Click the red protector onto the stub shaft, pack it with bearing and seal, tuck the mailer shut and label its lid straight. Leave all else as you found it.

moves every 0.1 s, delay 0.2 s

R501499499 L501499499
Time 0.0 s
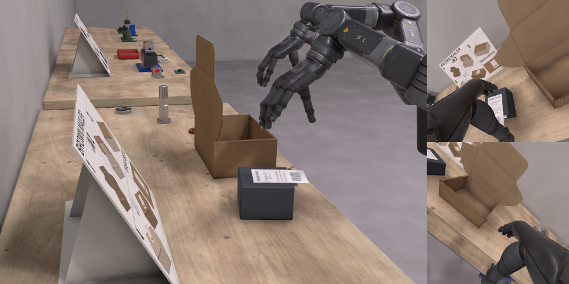C518 R551579651500600500405500469096t515488623i521606624m504606625r487607622l472604602e647536684 L541579541500600500595500531096t515512623i521394624m504394625r487393622l472396602e596545477

hold
Ri501500500r500489501l500498501
Ri502500500m501500500r500458494l502476507
Ri502500500m502500500r502437467l506446496
Rm502500500r503451448l507440468
Rl505463455
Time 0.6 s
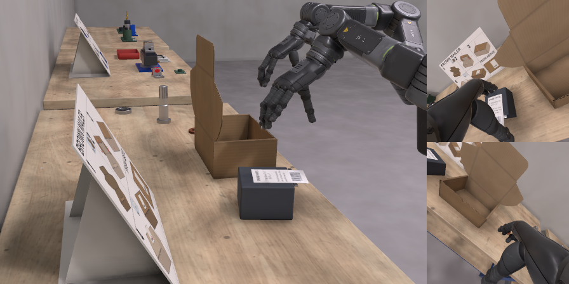C518 R551579651500600500405500469096t515488623i523605624m505606625r487575620l473588608e647536684 L541579541500600500595500531096t515512623i521394624m504394625r487393622l472396602e596545477

Rl501490466
Rl500500486
Rr500500495l500501494
hold
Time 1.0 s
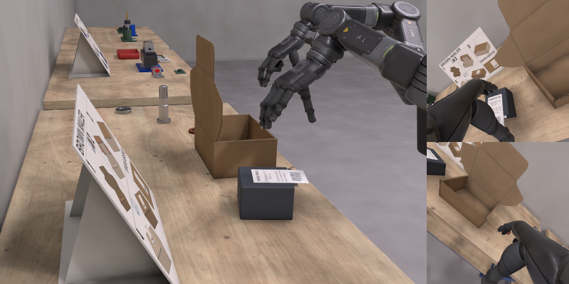C518 R551579651500600500405500469096t515488623i523606624m506606625r490540571l478538564e647536684 L541579541500600500595500531096t515512623i521394624m504394625r487393622l472396602e596545477

Li501500500r500511501l500502501
Li502500500m501500500r500542494l502524507
Li502500500m502500500r502563467l506554496
Lr503550448l507560468
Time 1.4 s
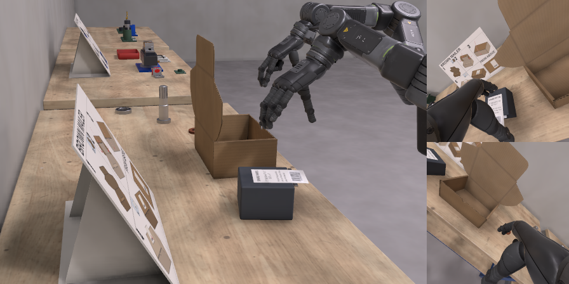C518 R551579651500600500405500469096t515488623i523606624m506606625r490540566l479539560e647536684 L541579541500600500595500531096t515512623i522395624m504394625r487401622l472398603e596545477

Ll505537455
Ll501510466
Ll500500486
Lr500499495l500499494
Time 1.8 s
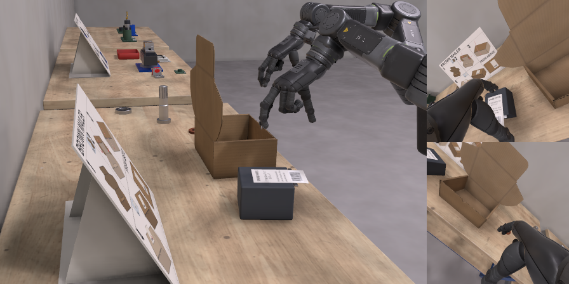C518 R551579651500600500405500469096t515488623i523606624m506606625r490540566l479539560e647536684 L541579541500600500595500531096t515512623i523394624m506394625r490461572l479462570e596545477

R501496499 L501496500
R502489500e499502506 L502489500e498504504
R502481500500500501500e498499510 L502480500500500501500e498503506
R502474500e496493511 L502474500e499499508
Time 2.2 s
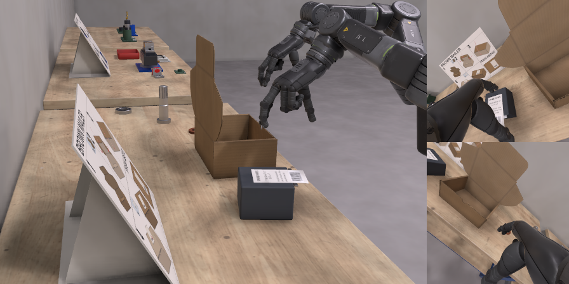C518 R551578650500600500405500469096t515488623i523606624m506606625r490540566l479539560e647536684 L541578541500600500595500531096t515512623i523394624m506394625r490460567l479461560e596545477

R502472500e495488509 L502472500e501494509
R501473499e495486507 L502474498e502491508
R500477498e496485506 L501479498e502490507
R500480498e497485505 L500481499e502490507
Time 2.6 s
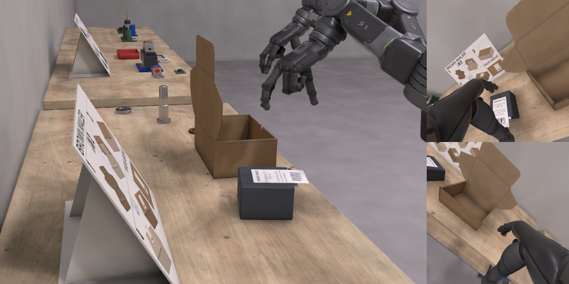C518 R551568651499600500405499469096t515488623i523606624m506606625r490540566l479539560e646533688 L541567541500600500595500531096t515512623i523394624m506394625r490460566l479461560e596544479

R500480499e497485505 L500481499e502489507
R500479499e497484505 L500479499e502489507
R500478499e497483504 L500479499e502489508
R500478498e497483504 L500480499e501491508
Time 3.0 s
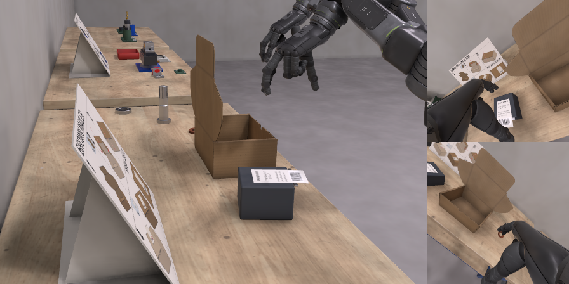C518 R551560651499600500405499469096t515488623i523606624m506606625r490540566l479539560e644527690 L541559541500600500595500531096t515512623i523394624m506394625r490460566l479461560e597540481

R500479498e496483504 L500481498e501493509
R499483499e497482504 L499484498e501495509
R499492499500500499500e498488502 L499492499500500499500e500503509
Re499495501 L500498499e499507507
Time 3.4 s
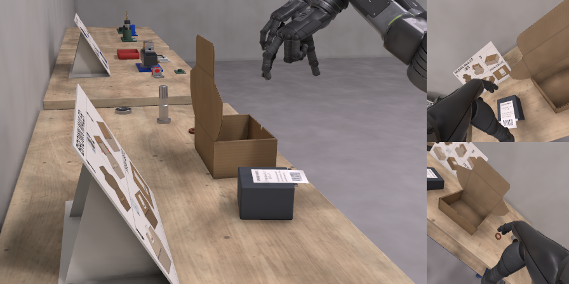C518 R551551651499600500405499469096t515488623i523606624m506606625r490540566l479539560e643520691 L541551541500600500595500531096t515512623i523394624m506394625r490460566l479461560e598536484

hold
hold
L501498499
hold
